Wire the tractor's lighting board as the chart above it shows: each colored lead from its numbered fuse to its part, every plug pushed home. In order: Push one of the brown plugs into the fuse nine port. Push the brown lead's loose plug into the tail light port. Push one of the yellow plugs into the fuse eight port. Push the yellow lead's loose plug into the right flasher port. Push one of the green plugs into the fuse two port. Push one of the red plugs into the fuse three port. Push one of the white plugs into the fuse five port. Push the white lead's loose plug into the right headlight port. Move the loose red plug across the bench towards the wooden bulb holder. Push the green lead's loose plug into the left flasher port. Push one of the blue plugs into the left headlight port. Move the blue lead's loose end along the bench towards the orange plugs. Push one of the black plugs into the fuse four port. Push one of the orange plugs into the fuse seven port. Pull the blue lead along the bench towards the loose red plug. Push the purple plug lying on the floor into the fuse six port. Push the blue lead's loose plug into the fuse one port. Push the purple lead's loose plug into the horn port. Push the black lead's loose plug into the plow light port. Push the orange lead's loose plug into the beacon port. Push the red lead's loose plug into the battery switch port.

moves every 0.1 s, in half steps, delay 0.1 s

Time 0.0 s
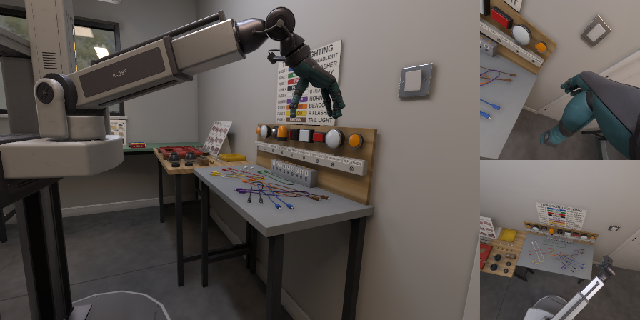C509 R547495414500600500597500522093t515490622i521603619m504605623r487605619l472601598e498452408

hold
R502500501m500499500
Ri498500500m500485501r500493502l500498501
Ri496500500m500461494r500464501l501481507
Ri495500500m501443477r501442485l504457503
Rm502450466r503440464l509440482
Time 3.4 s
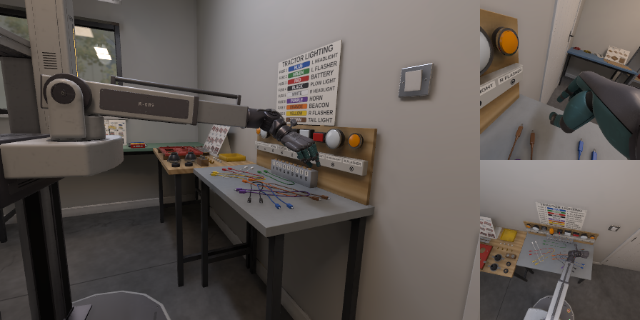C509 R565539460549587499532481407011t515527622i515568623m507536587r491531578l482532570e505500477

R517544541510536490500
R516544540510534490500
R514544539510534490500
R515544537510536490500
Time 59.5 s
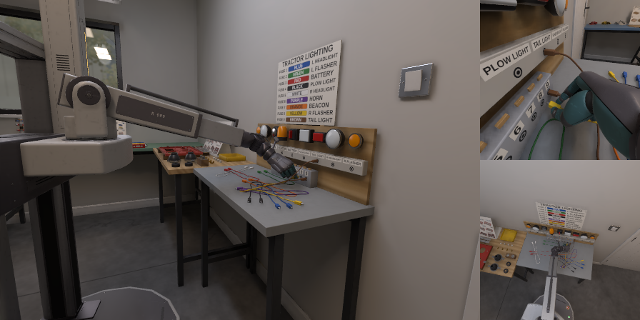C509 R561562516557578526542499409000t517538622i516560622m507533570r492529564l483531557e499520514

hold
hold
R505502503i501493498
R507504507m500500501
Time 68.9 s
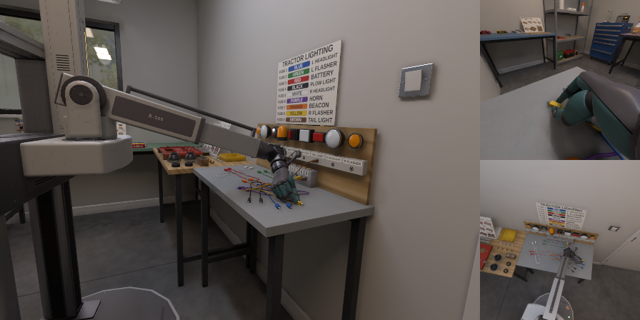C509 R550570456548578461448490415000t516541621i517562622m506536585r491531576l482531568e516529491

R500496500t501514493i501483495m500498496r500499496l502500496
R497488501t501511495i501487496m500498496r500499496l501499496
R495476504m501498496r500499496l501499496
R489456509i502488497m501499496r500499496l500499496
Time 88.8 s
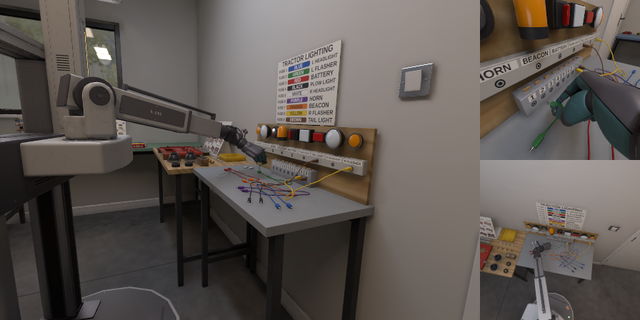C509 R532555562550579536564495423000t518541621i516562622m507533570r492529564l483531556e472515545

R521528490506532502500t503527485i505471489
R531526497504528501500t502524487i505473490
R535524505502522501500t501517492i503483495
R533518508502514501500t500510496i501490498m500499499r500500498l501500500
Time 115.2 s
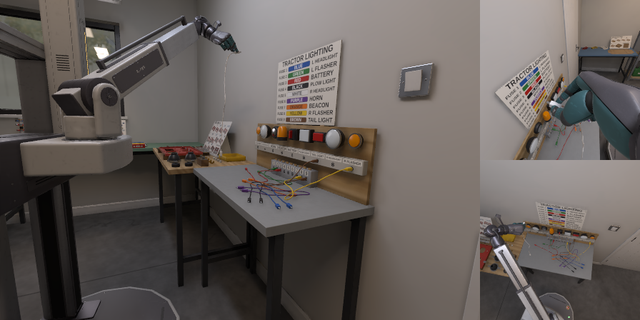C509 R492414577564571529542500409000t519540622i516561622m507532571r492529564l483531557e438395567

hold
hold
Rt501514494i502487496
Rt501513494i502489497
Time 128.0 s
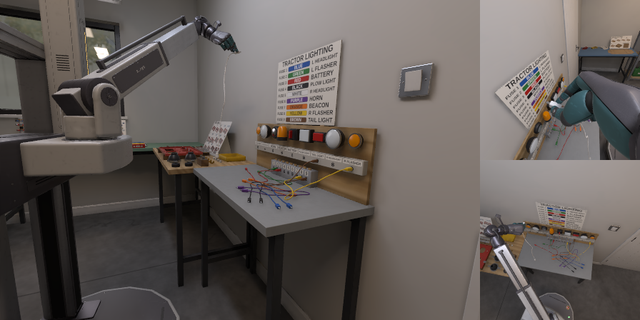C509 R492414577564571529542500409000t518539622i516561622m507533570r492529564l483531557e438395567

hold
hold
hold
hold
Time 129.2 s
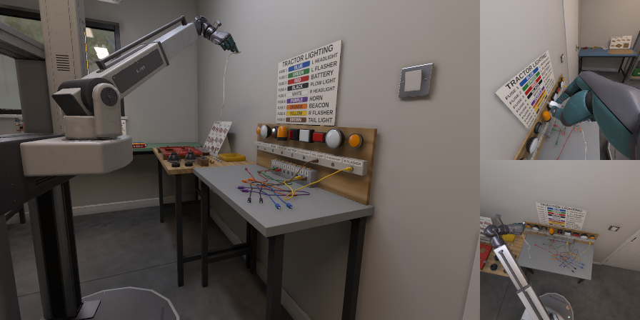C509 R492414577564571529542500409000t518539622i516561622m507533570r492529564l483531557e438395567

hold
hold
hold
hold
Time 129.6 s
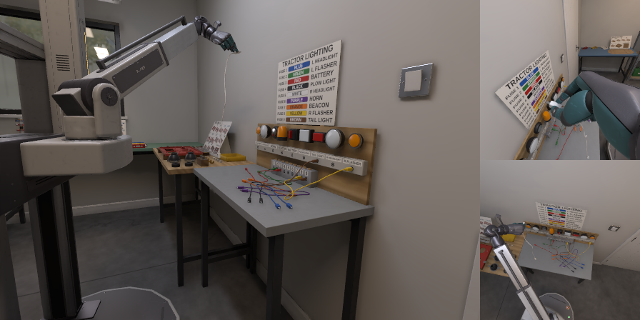C509 R492414577564571529542500409000t518539622i516561622m507533570r492529564l483531557e438395567

hold
hold
hold
hold
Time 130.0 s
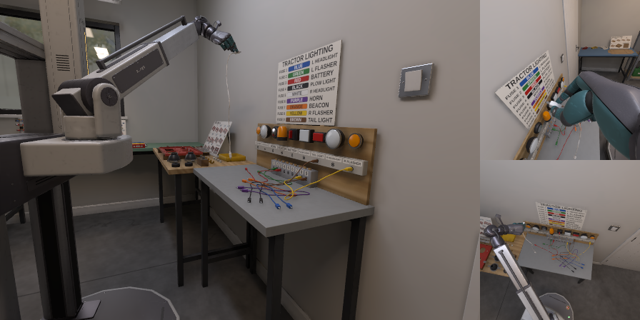C509 R492414577564571529542500409000t518539622i516561622m507533570r492529564l483531557e438395567

hold
hold
hold
hold
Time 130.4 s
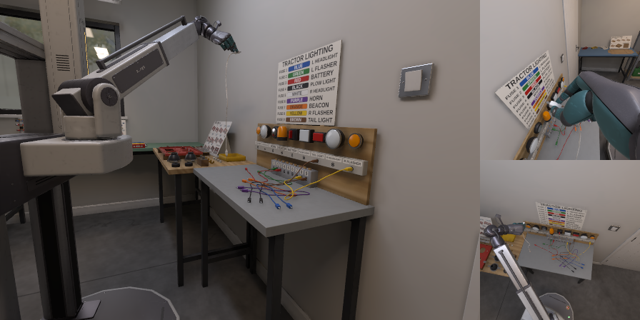C509 R492414577564571529542500409000t518539622i516561622m507533570r492529564l483531557e438395567

hold
hold
hold
hold
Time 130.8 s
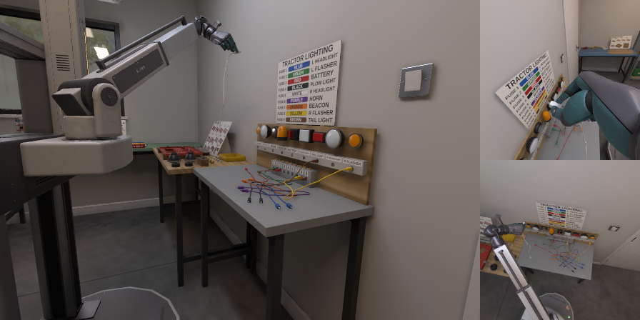C509 R492414577564571529542500409000t518539622i516561622m507533570r492529564l483531557e438395567

hold
hold
hold
hold
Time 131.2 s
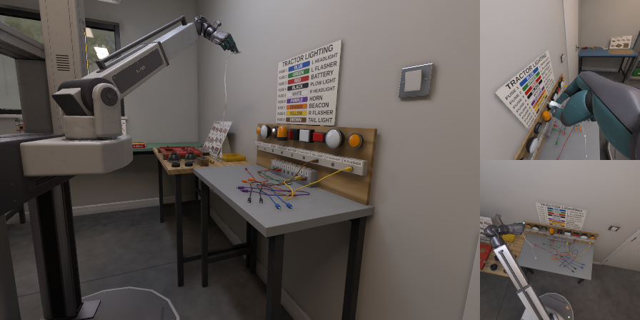C509 R492414577564571529542500409000t518539622i516561622m507533570r492529564l483531557e438395567

hold
hold
Rt502512495
hold
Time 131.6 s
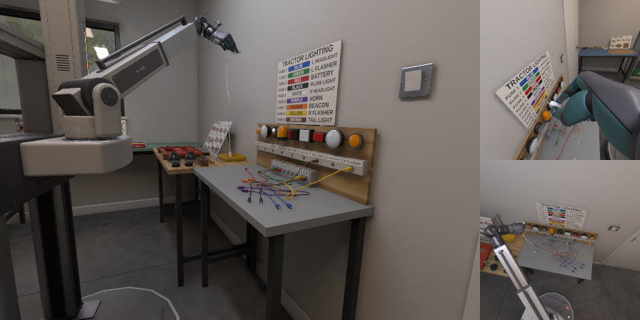C509 R492414577564571529542500409000t518539622i516561622m507533570r492529564l483531557e438395567

hold
hold
hold
Rt500512495
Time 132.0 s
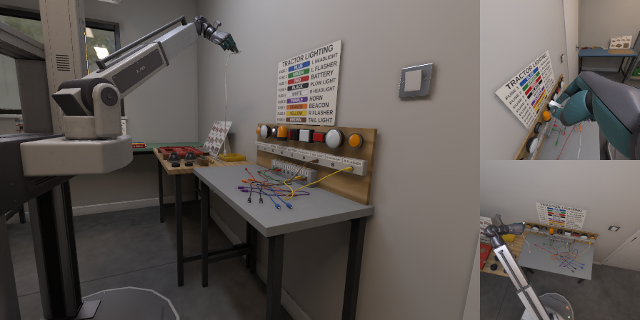C509 R492414577564571529542500409000t519540622i516561622m507533570r492529564l483531557e438395567

hold
hold
hold
hold
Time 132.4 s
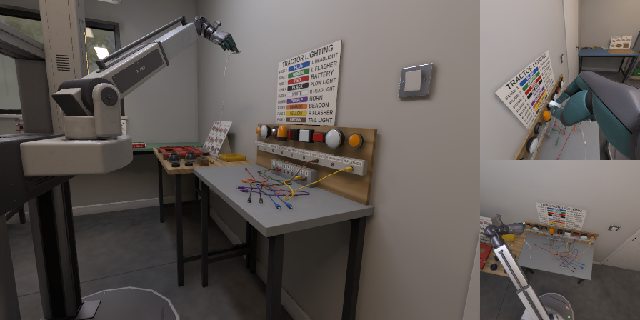C509 R492414577564571529542500409000t519540622i516561622m507533570r492529564l483531557e438395567

hold
hold
hold
hold
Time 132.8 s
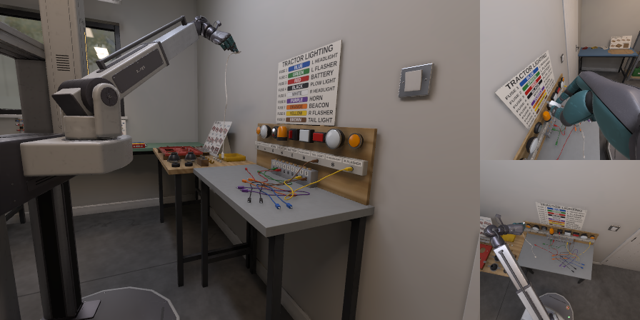C509 R492414577564571529542500409000t519540622i516561622m507533570r492529564l483531557e438395567

hold
hold
hold
hold
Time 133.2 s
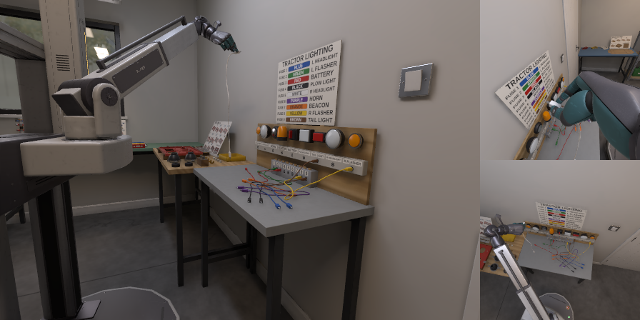C509 R492414577564571529542500409000t519540622i516561622m507533570r492529564l483531557e438395567

hold
hold
hold
hold
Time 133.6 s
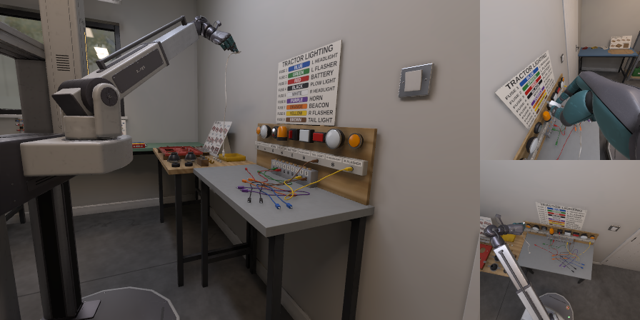C509 R492414577564571529542500409000t519540622i516562622m507533570r492529564l483531557e438395567

hold
hold
hold
hold
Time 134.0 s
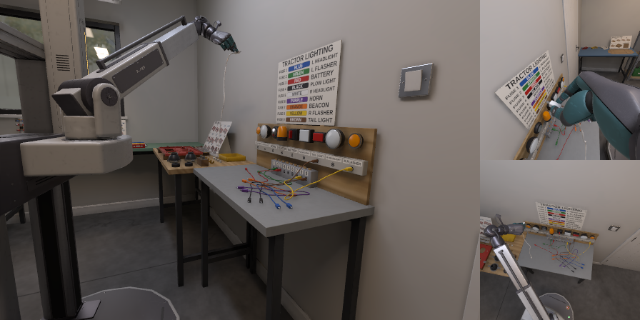C509 R492414577564571529542500409000t519540622i516562622m507533570r492529564l483531557e438395567

Ri502489497
hold
hold
Rt500515493i502485496
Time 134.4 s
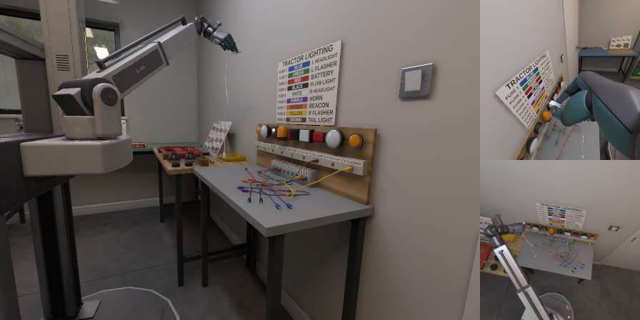C509 R492414577564571529542500409000t519540622i516562622m507533570r492529564l483531557e438395567

Rt500516493i502484496
Rt500516493i502483495
hold
Rt500515494i502485496
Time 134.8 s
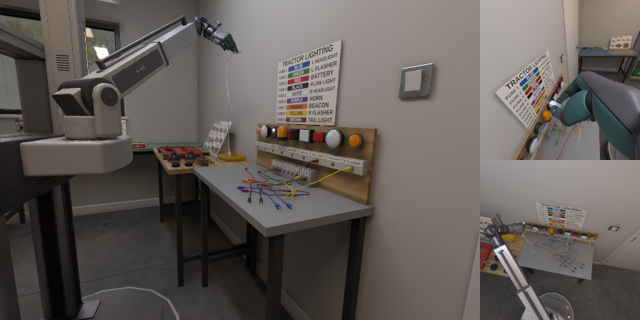C509 R492414577564571529542500409000t519540621i516561622m507532570r492529564l483531557e438395567

hold
Rt500514494i502486496
Ri502488497
Rt501514494
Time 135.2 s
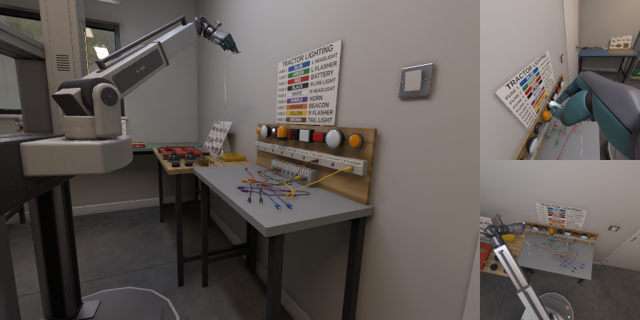C509 R492414577564571529542500409000t519540622i516561622m507532570r492529564l483531557e438395567

Rt501513495i502488497
hold
Rt500512495
hold
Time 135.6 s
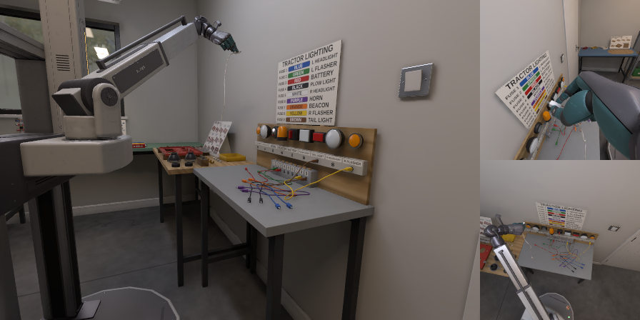C509 R492414577564571529542500409000t519540622i516562622m507532570r492529564l483531557e438395567

hold
Ri501489497
hold
Ri502488497
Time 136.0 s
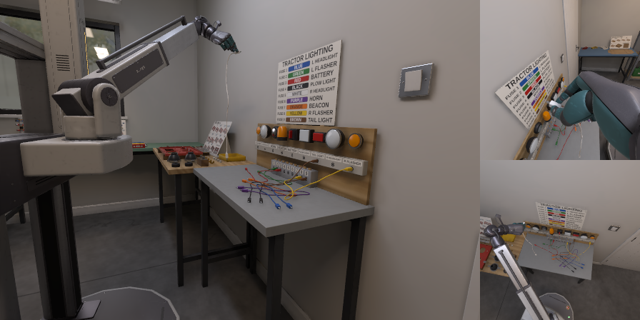C509 R492414577564571529542500409000t519540622i516562622m507533570r492529564l483531557e438395567

Rt500514494i502486496
Rt501516493i503483495
R506500495
R510500490
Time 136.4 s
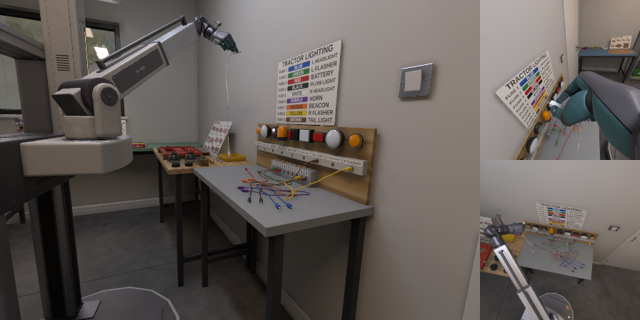C509 R492414577564571529542500409000t519540622i516562622m507533570r492529564l483531557e438395567

R514500483
R518500478
R521502470499500502500
R522502464
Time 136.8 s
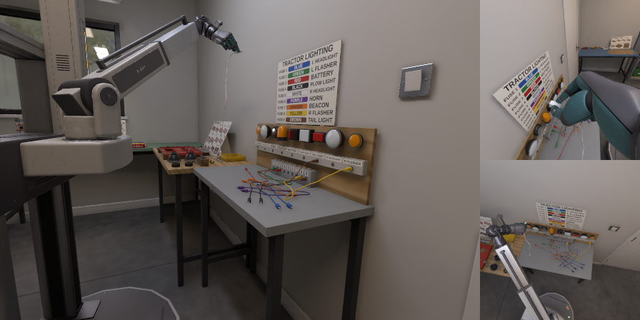C509 R494414574564571529542500409000t519540622i516562622m507532570r492529564l483531557e441395563

R526502455
R531502448
R537502440499500502500
R541502434
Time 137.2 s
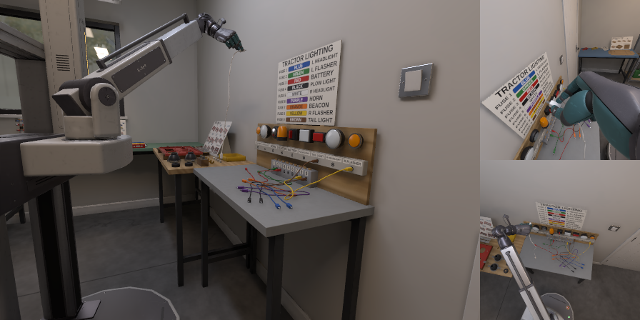C509 R500414564564571529542499409000t519540622i516562622m507533570r492529564l483531557e446396554

R550504425
R558504421499502502500
R563504420t501518492i503482495
R569504419499500502500t501521490i503478493
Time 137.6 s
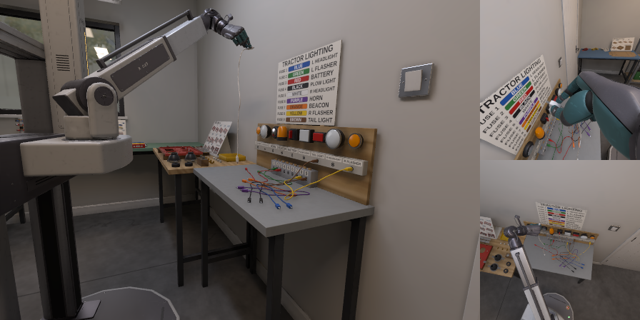C509 R510415549563573528541499409000t519540622i516562622m507533570r492529564l483531557e456396540

R569506419499500502500t502524488i504474491
R566506422499500502500t502525487
R564506422
R559506422499502502500
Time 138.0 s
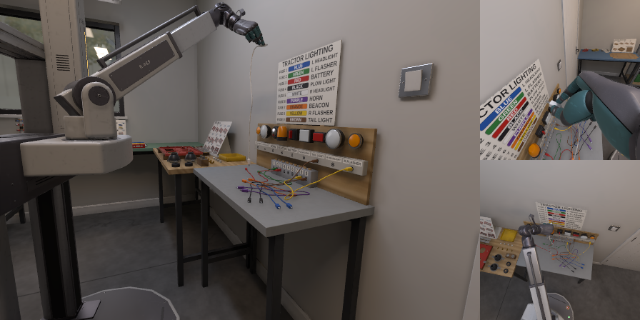C509 R524417533562574528542499409000t519540622i516561622m507532570r492529564l483531557e468397526

R554506418499502502500t501523488i504478492
R552508414499500502500t501521489i504479493
R552508412499500502500t501520490i503480494
R552508407t501521489i503477492
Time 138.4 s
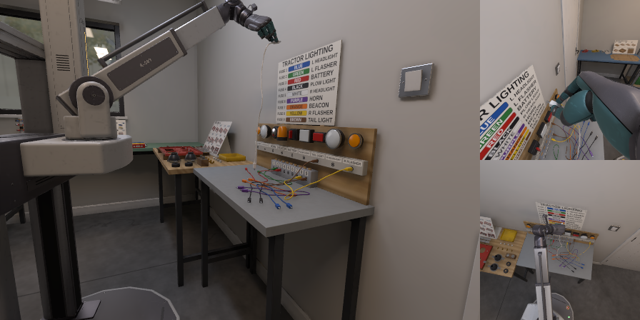C509 R536418516561575527542499409000t519541621i518562622m507532570r492529564l483531557e478398511

R553508406499502502500
R559508402i504478493
R563510402499500502500
R566512405498500503500
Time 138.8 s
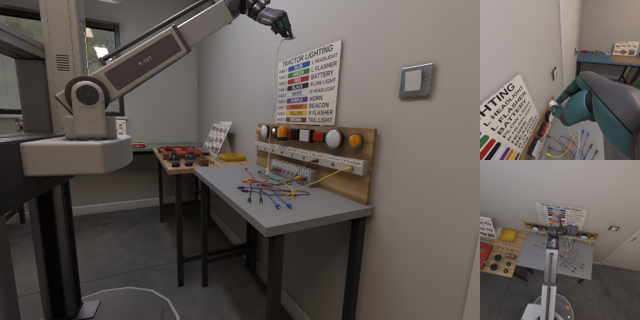C509 R548420496560576527542500409000t519540621i518561622m507532570r492529564l483531557e488400494

R568512409t501521490i500480493
R571510413t502520491i499481494
R566510422499500502500i500483494
R561512430t503519491i502484495
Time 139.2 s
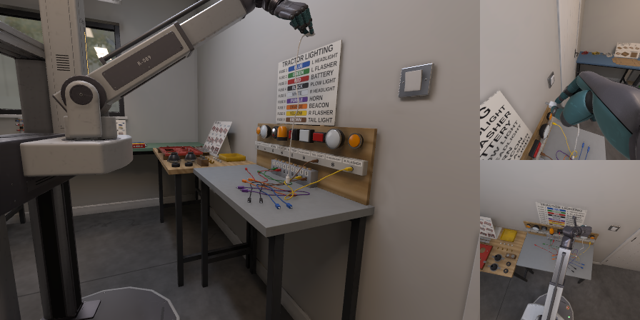C509 R560422480558577527542500409000t518539622i517560622m507532570r492529564l483531557e498401483

R551514438t502519492i501485496
R544514443499502502500t502518492i501486496
R538514449
R533514450t501514495i501491498
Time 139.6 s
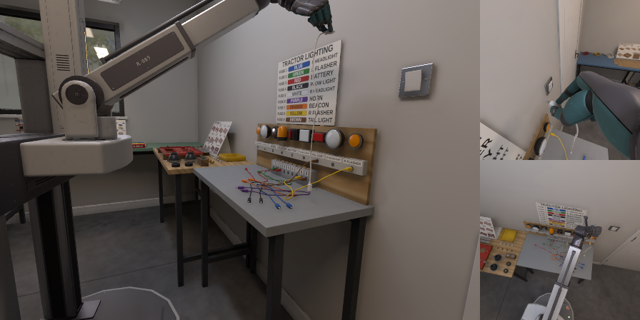C509 R572425466557578526542500409000t519539622i516560622m507532570r492529564l483531557e509402472

R528516453t499509497i501495499
R524514458m500500502l501500502
R522516462r499500500
R519516469499500502500t500510496i501493498m500500502
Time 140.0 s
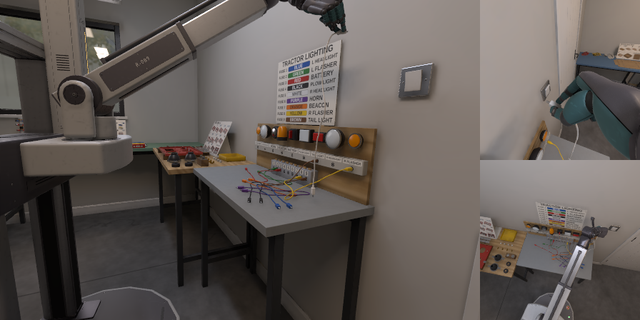C509 R578428456557578526541500409000t519539622i516561622m507532570r492529564l483531557e514404463

R514518476t500511496i501492498
R513518482i501490498
R507512490t500514494i502486496m500500499r500500498
Rt501515493i503483495l501500500
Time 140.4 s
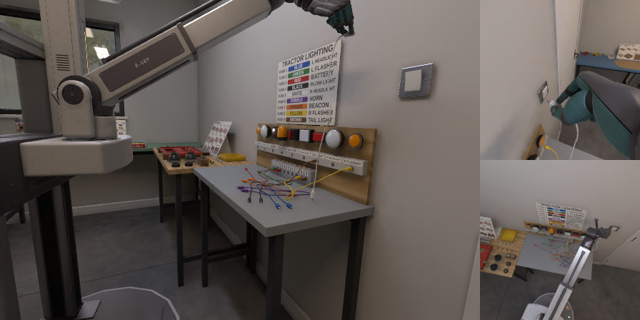C509 R581432451556578526542500409000t519540622i516562622m507533572r492529565l483531558e517407459

R501500498i502484496m500500498
Ri502485496
Rt500514494
Rt500514494i502487496
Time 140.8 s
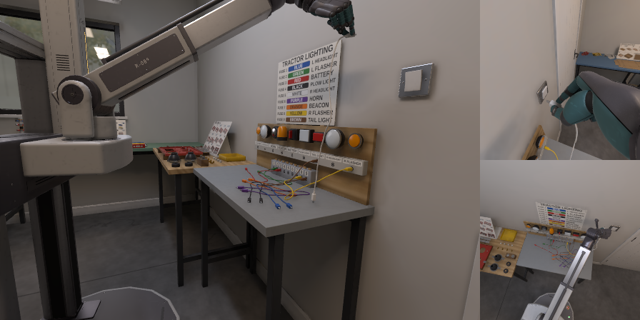C509 R581432451557578525541500409000t519540622i516561622m507533570r492529564l483530557e518408459

Rt500513495i502488497
R500500500i502489497
Rt499512495i501490497
Ri501491498
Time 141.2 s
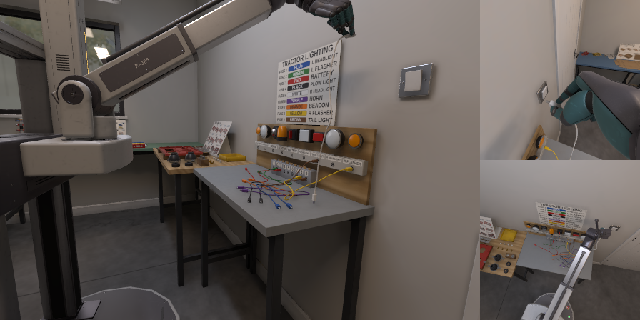C509 R581432451557578525541500409000t519539622i516561622m507533570r492529564l483530557e517408459

hold
Rt500511496
hold
R491512506
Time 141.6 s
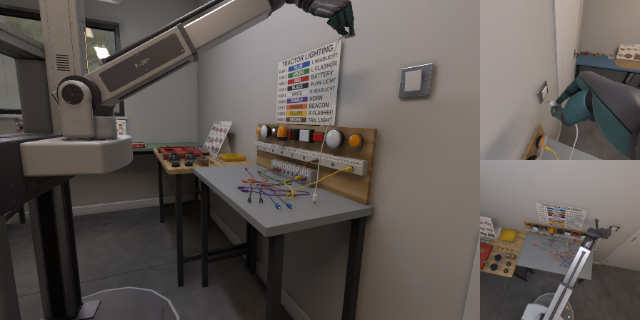C509 R581432451557578525541500409000t518539622i516561622m507533570r492529564l483530557e517408459

R476530517i501492498
R461552531
R450568541
R449576549i501490498
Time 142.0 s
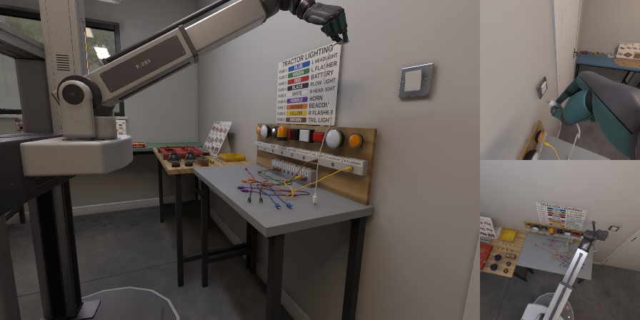C509 R576438454557578525541499409000t518540622i516562622m507533570r492529564l483530557e512414462

R456576557t501512495i502488497
R465578564t501515493i502486496
R469578569t501517492i503484495
R473578571t500514494i502486496
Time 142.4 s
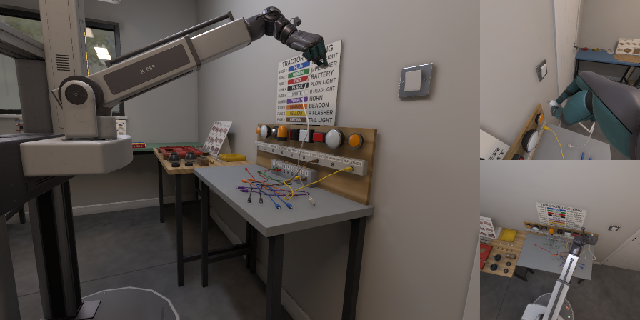C509 R565457468557578525541499409000t519540622i516562622m507533570r492529564l483530557e500432475

R474578569i502485496
R474578569t501520490i503478493
R473578571t502524488i505474491
R473576571t502526486i505471489
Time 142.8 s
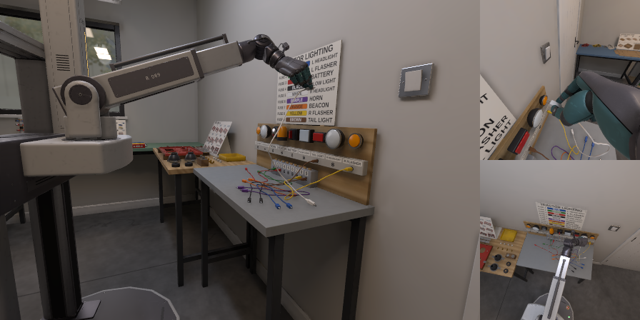C509 R559473483557578525541499409000t519541621i516562622m507533570r492529564l483530557e494447487

R472576568t502522489i504477492l500501500
R473576567i504477492
R474576569t501519491i503481494
R475576571503498499500i503480494l501500500
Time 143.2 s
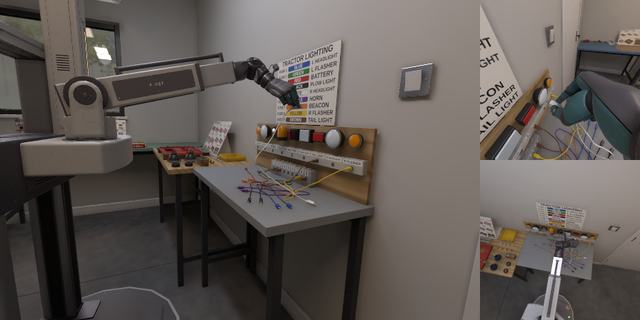C509 R553488496557578525541499409000t519540622i517561622m507533570r492529564l482531557e490457496

R475578571t500516493i501483495
R476578569t501518491i502481494
R478576570t501520490i502480493
R477576572t501521490
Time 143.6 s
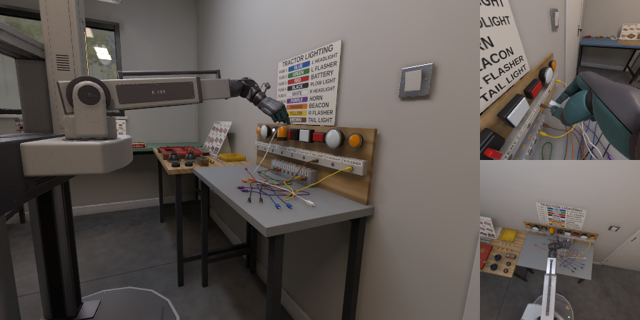C509 R548504511558577526542499409000t519540622i516561622m507533570r492529564l483531556e484471509

R478576570t501518491i503482494
R479578568t501519491i503481494
R478578570t501525487i504474491l501500501
R481582560t503532481i506466485
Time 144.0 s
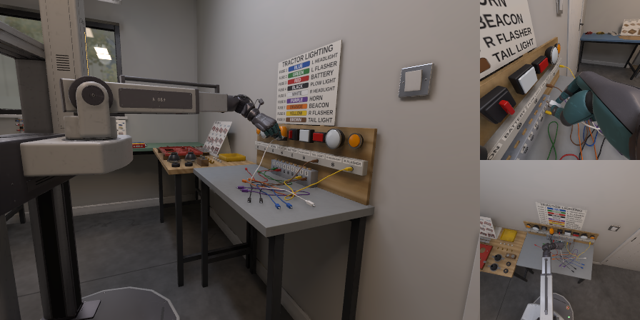C509 R542523529558577526542499409000t519541621i516562622m507533570r492529564l483531556e480488525

R485590543
R494598520t502529484i505471488
R501604498t502525486i505474490
R517598493t501523488i504477492
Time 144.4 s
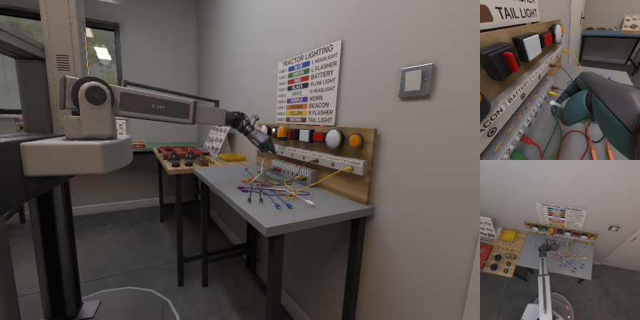C509 R539540537558577526542499409000t519540622i516561622m507533570r492529564l483531557e478501531

R536586498t501521490i504479493
R548566509t500520491i503480494
R550544515500500500500t500519491
R541526514t501519491i501481494
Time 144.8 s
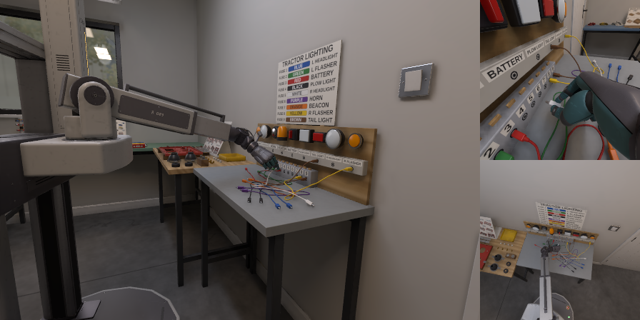C509 R547559538558577526542499409000t519540622i516561622m507533570r492529564l483531557e487518533

R529514511i503483495
R517506504t501515493i502487496
Rt500510496i501493498
Rt500508497i501494499m500500501l501500501
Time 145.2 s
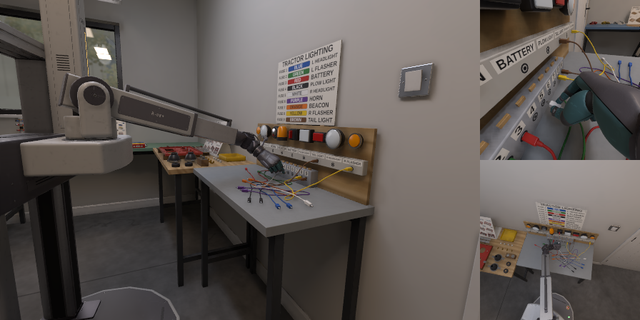C509 R552562540558577526542499409000t519539622i516560622m507533570r492529564l483531557e491520534

Rt500509497m500500502r499500500l501500502
Rt500511496i501492498
R501500503
R503502507i501491498m500500499l501500500
